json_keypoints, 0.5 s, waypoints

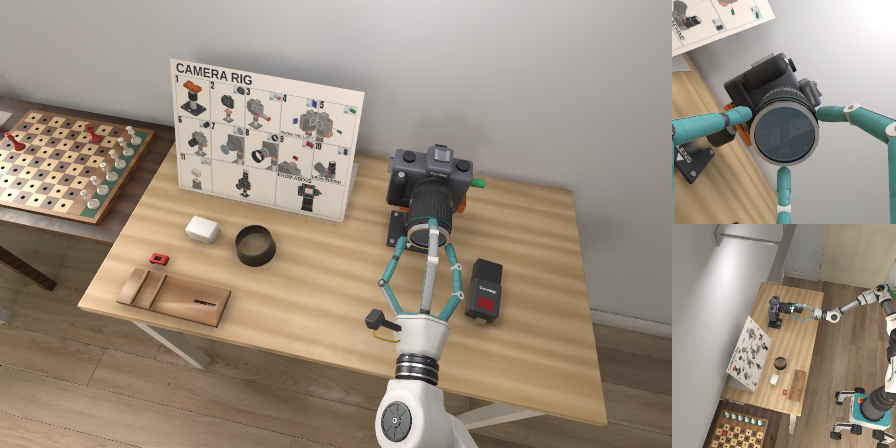R 740 -394 206, 100 2 0, 2 -84 55, 76, tips 0 -44 200, 38 22 200, -39 22 200. Base. Camera 392 -295 767, 52 9 -85, 21 -98 2
{"arm": {"points": [619.6, -395.9, 206.7, 738.8, -353.6, 180.3, 740.4, -433.9, 232.5], "thumb": [0.0, -44.2, 199.7], "index": [38.1, 21.8, 199.7], "middle": [-38.8, 22.3, 199.7]}, "base": [0.0, 0.0, 0.000]}

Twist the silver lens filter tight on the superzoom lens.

{"arm": {"points": [619.5, -395.5, 206.9, 738.8, -362.1, 192.1, 740.1, -424.4, 220.9], "thumb": [0.0, -11.8, 192.7], "index": [1.6, 1.0, 189.4], "middle": [-0.9, 0.8, 189.3]}, "base": [0.0, 0.2, 0.000]}
